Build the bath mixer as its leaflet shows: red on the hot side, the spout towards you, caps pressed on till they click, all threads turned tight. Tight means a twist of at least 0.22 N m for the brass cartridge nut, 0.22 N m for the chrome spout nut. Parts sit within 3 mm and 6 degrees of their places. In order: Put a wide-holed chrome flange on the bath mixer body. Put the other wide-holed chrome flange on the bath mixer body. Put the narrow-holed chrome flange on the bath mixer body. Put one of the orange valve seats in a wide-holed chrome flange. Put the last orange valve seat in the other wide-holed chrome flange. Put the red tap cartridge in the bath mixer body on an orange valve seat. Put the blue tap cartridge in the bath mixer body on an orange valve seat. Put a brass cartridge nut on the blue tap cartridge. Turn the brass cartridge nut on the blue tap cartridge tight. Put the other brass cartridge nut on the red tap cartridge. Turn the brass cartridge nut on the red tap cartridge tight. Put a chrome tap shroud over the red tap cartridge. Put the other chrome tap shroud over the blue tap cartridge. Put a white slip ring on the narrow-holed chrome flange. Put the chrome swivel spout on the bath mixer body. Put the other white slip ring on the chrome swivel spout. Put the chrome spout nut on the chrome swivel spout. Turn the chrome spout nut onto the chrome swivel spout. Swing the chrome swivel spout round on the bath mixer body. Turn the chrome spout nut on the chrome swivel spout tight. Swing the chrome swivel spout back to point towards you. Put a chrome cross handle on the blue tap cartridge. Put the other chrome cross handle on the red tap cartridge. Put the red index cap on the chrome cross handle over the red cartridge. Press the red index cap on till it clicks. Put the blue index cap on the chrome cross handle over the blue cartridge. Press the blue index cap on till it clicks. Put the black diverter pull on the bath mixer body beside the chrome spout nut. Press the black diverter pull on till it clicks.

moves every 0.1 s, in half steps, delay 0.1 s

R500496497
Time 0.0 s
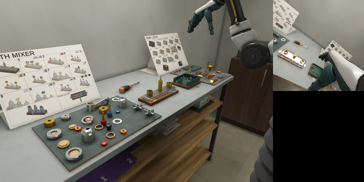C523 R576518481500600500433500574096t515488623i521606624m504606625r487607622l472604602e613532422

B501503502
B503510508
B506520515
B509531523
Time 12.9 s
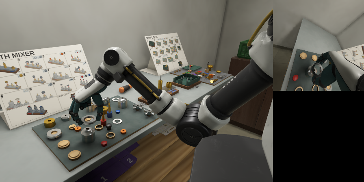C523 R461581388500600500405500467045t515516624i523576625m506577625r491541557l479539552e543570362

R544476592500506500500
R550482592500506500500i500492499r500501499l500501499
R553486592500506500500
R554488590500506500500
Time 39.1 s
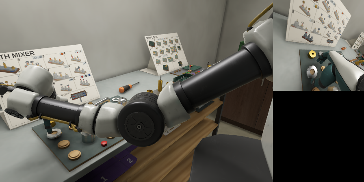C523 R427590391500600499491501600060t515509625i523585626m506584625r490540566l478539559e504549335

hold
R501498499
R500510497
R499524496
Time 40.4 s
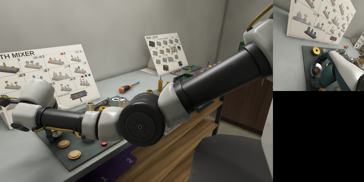C523 R427599390500600499491501600060t515509625i523585626m506584625r490540566l478539559e504550336

Rt500503500i500496500m500495500
Rt500504500i500495500m500495500
Ri500495500m500495500
R501496499i500495500m500495500
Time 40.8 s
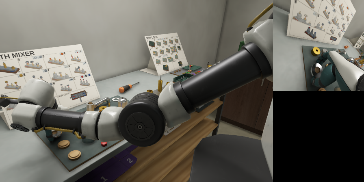C523 R427599390500600499491501600051t515513625i523580626m506578626r490540566l478539559e504550336

Rt500499500i500495500m500499500
Rt500502499i500499499m500499499
Rt500509499i500498500m500497499r500500499l500500499
Rt501515498i500496499m500494498r500500497l501500497
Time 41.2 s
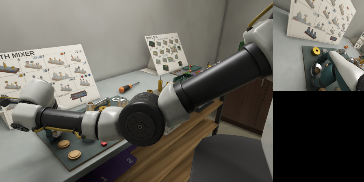C523 R427599390500600499491501600048t515512625i523575626m506576626r490540566l478539559e504550336

R501482499t501515498i500494499m500493498
R501460499t501515498i499492499m500491498r500500497
R516444510501502501500r500500497l501500498
R544440532500504500500i499492499l501500498
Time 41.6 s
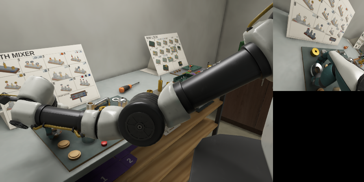C523 R427596391500600499491500600045t515515624i524576625m506575625r490540563l479539557e504549336

R568448554501508499500r500500497l500500498
R578458566501510499500t501515498r500500497l500500498
R582468571500510500500
R584472569500510500500r500501498l500501498
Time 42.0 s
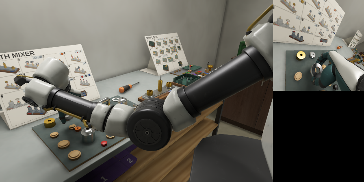C523 R439586401500600500496500600045t515515624i524575625m506575625r490540560l479539554e510555340

R582472568500510500500
R582472568501510499500
R584470569501510499500r499501499l500501499
R582472568500510500500
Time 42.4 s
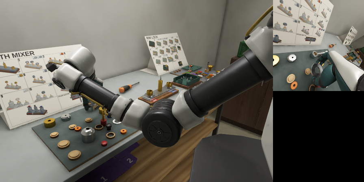C523 R456580416499600500503500600045t516515624i524575625m506575625r490541558l479540552e519561350

R584472569500510500500
R584472569499510499500r500501499l500501499
R584472569500510497500
R582472571501510499500
